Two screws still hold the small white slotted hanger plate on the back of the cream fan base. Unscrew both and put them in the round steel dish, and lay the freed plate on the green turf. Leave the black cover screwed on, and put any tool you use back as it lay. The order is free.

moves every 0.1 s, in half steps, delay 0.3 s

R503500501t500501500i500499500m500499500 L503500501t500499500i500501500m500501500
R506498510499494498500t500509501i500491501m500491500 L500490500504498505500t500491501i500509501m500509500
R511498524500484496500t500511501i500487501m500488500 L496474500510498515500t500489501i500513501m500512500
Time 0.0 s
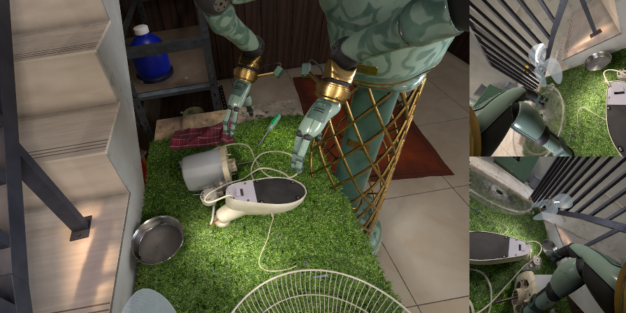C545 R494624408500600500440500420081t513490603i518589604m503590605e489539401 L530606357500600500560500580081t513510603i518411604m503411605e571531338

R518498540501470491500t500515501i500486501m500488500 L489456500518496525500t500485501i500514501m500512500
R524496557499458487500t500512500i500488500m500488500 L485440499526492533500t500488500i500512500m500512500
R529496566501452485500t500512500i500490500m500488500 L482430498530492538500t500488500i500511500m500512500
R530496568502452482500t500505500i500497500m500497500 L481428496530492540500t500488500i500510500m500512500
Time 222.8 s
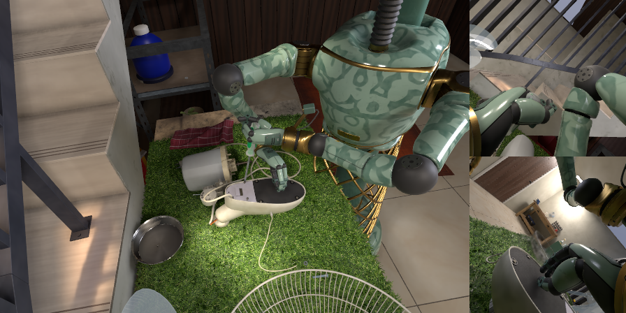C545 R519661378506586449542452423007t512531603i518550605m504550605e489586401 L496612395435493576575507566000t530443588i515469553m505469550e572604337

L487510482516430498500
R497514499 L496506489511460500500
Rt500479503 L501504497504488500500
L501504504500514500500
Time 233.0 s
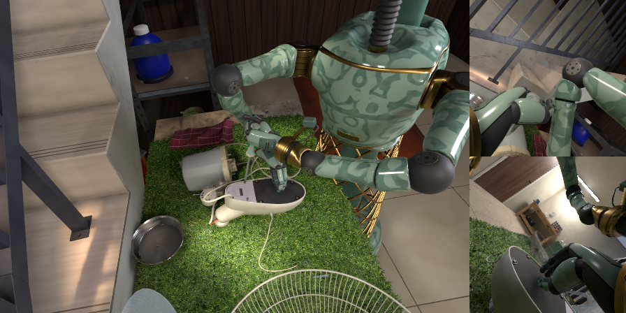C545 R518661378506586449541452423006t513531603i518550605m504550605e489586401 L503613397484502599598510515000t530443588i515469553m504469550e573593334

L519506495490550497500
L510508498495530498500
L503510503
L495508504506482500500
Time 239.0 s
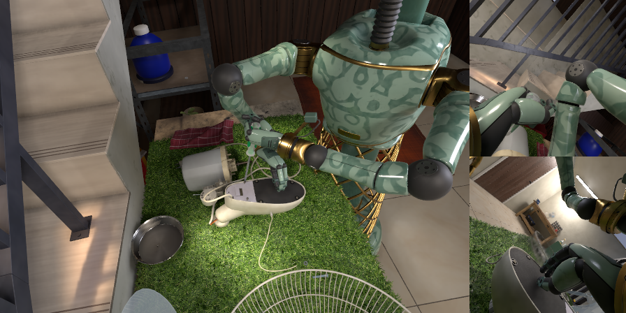C545 R519660378506586449542452423007t512531604i518550605m504550605e489586401 L500612397461498592591510539000t530443588i515469552m505469550e576602333

L489508500508478499500
L489508500508478499500
R496512500 L491508499508478499500
L488508496510472498500
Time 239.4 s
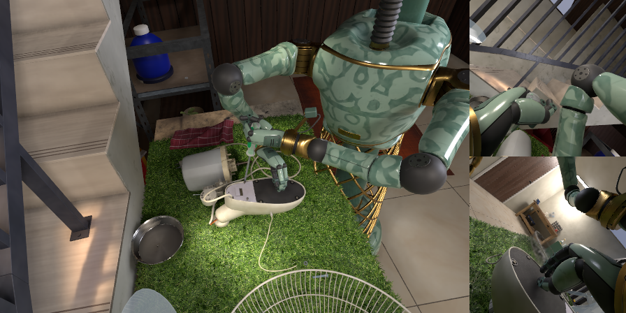C545 R519660378506586449542452423007t512530603i518550605m504550605e489586401 L498612396446495584584509554000t530443588i515469552m505469550e574601334

Rt501477503 L476504488517440500500
R496514501t501478503 L471504479522410500500e450568588
Rt501479503 L479506480519412499500e460572597
L488508481516432498500e471548586
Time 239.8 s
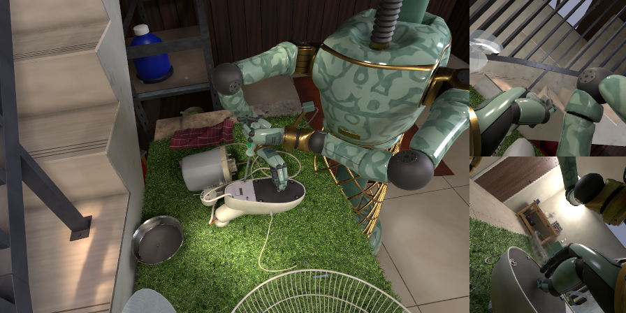C545 R519660378506586450542452423008t513529603i518550605m504550605e489586401 L494611393425490565565505576000t530443588i515469552m505469550e569604340

R497514499t501479503 L495504487511460500500e485522551
Rt501480503 L500502494506488500500
L503502503500514500500
L507504512496536500500
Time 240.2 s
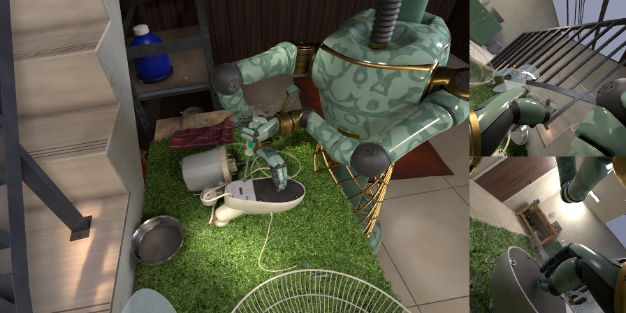C545 R518660379506586449542452423007t513530603i518550605m504550605e489586401 L490610388403486520521497598000t530443588i515469552m505469550e562614357

L512506519491554499500e526468432
Rt500479503 L519506521489568500500
Rt500480503 L523506521487576501500e538438426
L526506518487576501500e537442441
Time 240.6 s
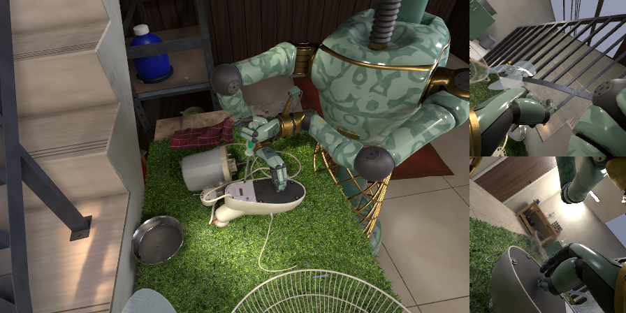C545 R518661378507586449541452423006t513531603i518550605m504550605e489586401 L491610391410487543543500590000t530443588i515469553m504469550e565610348

Rt500480504 L523506515489566498500e537466456
L521504509490558497500
L520502507491554499500
Rt499480503 L519506504491546499500e514502491
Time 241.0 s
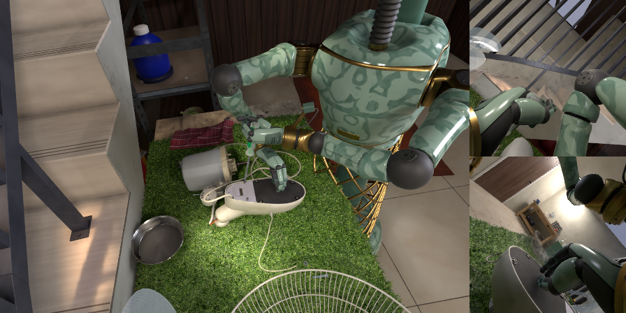C545 R518661378507586450541452423006t513531603i518550605m504550605e489586401 L497611396446494584583508555000t530443588i515469553m504469550e573600335

Rt499479503 L517508500491540499500e492460501
L515504501493540498500e472434515
Rt499478503 L518506502491550499500e461432532
L523506500489564500500e452452548
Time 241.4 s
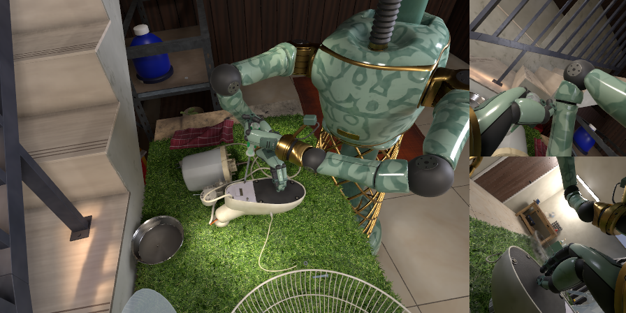C545 R518661378507586450541452423005t513532604i518550605m504550605e489586401 L502612397478501598597510522000t530443588i515469553m504469550e576597332

L526506496489566498500e451478555
Rt499477502 L521506494490556497500e458504552
L514508497493538498500e473520536
Rt498476502 L509510501497518499500
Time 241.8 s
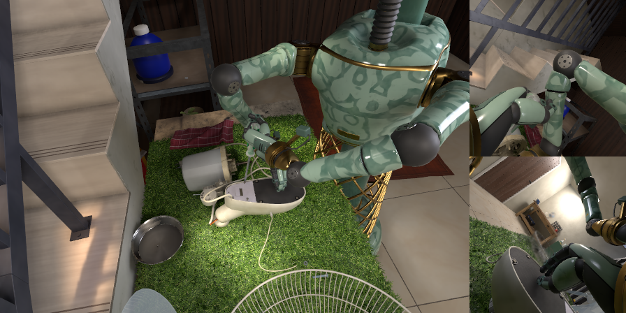C545 R518661378507586450542452423006t513532604i518550605m504550605e489586401 L508613396520509597597510479000t530443588i515469553m504469550e566586341

L496508506504490499500
R498514501 L486506508513462499500
Rt499477503 L481504507515448499500e535494457
Rt500477503 L481504505514448497500e533506462
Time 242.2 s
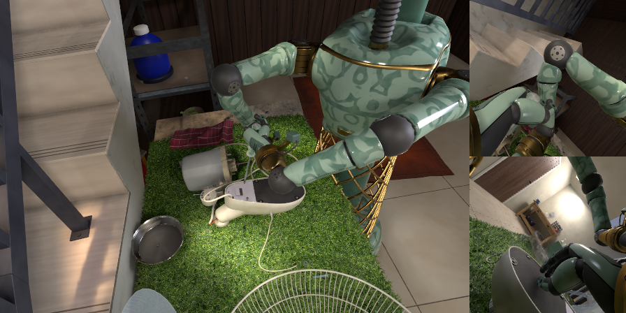C545 R519660379506586449542452423007t512530603i518550605m504550605e489586401 L509614395533513594594509466000t530443588i515469553m504469551e563588345

R496512500t500478503 L479506508512450498500e533530464
L481506505512452498500e536560465
Rt500479503 L481504501514454497500e538576470
Rt501479503 L483504500514456497500e525564486
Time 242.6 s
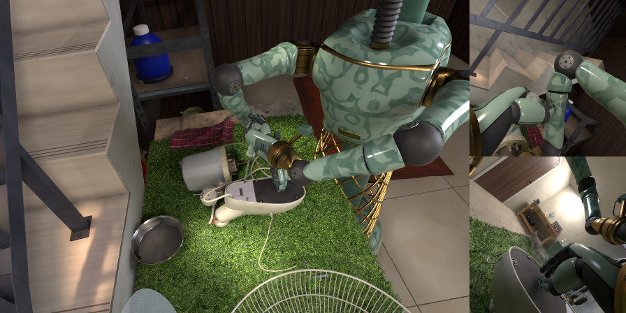C545 R519661379506586450542452423007t512530603i518550605m504550605e489586401 L504613397495505600599512505000t530443588i515469552m505469550e571589336

Rt501480504 L484504504512458498500e501534504
L482506503512456498500e486514514
L485506499512456498500
Rt501480503 L485506495512456498500
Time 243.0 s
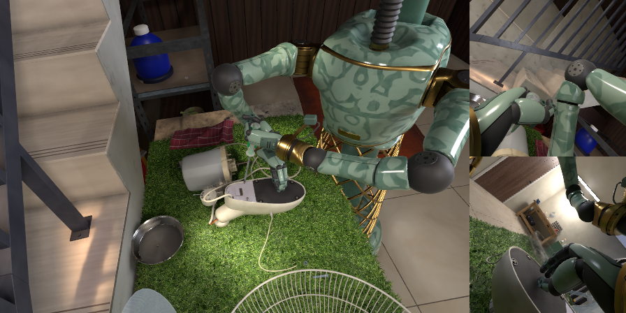C545 R519661378506586450542452423007t512531603i518550605m504550605e489586401 L500612396462498593592510538000t530443588i515469552m505469550e575599333

L479504489517438500500
Rt501479503 L469504482522410500500e452568576
L475506480521406498500e455580594
Rt501478503 L486508480518420497500
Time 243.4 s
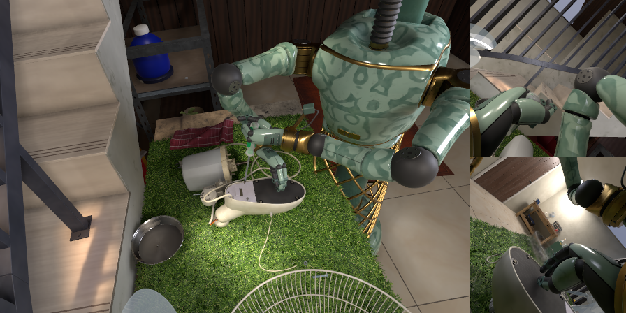C545 R518661379506586450542452423006t512532604i518550605m504550605e489586401 L495611394430491571571506570000t530443588i515469552m505469550e569601339

R497514499 L494506483515448499500
L499504492
Rt500477503 L504502500503506501500
Rt500476503 L507504508498526501500
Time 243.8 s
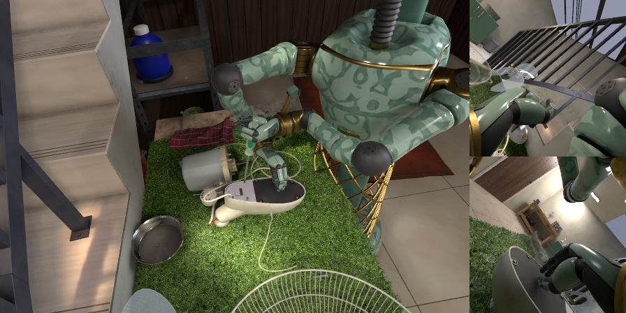C545 R518661379506586449542452423005t513532603i518550605m504550605e489586401 L490610388403486521521497598000t530443588i515469552m505469550e561612356

L511504517494548500500
L513504518491564499500e530458428
Rt500475503 L516506520489574498500
Rt499475503 L523506521487576499500
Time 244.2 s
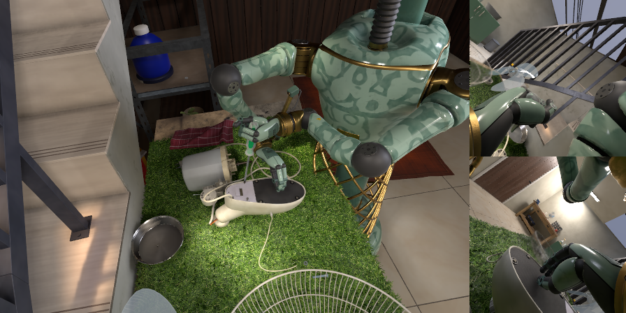C545 R518661379507586449541452423005t513532603i518550605m504550605e489586401 L491610390409487538539500592000t530443588i515469553m504469550e564610349

L528506517487570501500
Rt499475503 L524504512489562500500
Rt499474503 L520502507491556499500e537516473
L519504504491548499500e526520484
